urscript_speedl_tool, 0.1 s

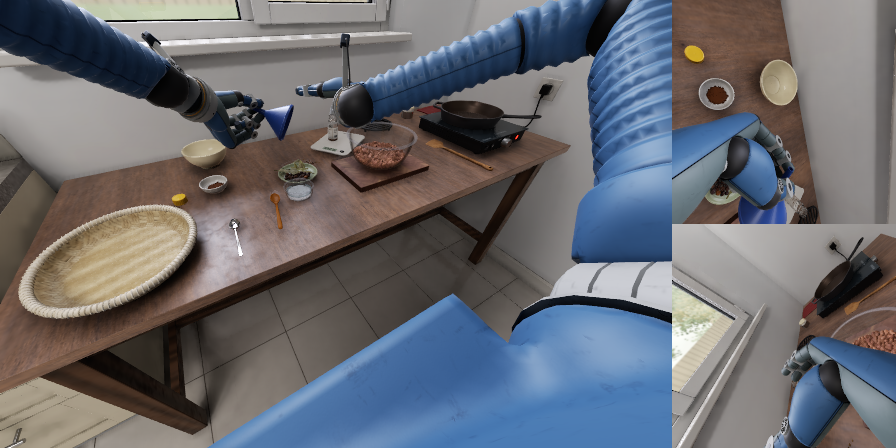R -38 200 841, -68 14 72, 73 23 64, 136, tips 26 -6 198, 42 156 200, 11 156 200, -18 65 107. L -247 231 778, 56 7 83, 45 -86 -24, 9, tips 28 -57 198, 42 -92 199, 11 -93 200, -18 -69 90. Camera 444, 0 67 74, 100 0 0

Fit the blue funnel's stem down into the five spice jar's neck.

speedl(in_tool([0.019, -0.048, -0.040, 0.68, 0.12, -0.01]), a=5) # right
rq_move(29) # right
set_thumb([0.000, 0.000, 0.000]) # right
set_index([0.000, 0.000, 0.000]) # right
set_middle([0.000, 0.000, 0.000]) # right
set_ring([0.000, 0.000, 0.000]) # right
speedl(in_tool([-0.007, 0.046, 0.036, -0.07, 0.19, -0.71]), a=5) # left
rq_move(255) # left
set_thumb([0.000, 0.000, 0.000]) # left
set_index([0.000, 0.000, 0.000]) # left
set_middle([0.000, 0.000, 0.000]) # left
set_ring([0.000, 0.000, 0.000]) # left
